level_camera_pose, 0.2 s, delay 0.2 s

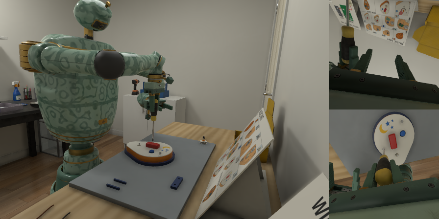R -41 168 866, 1 100 -1, -44 -1 -90, 29. L 11 182 958, 59 6 -81, 81 0 59, 56. Base. Camera 1150, 1 19 98, 100 -4 0
R490542466501600499456499410029 L503546490559506419581500559056 B500500500

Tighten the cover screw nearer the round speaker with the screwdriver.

R490542467501600500546499411019
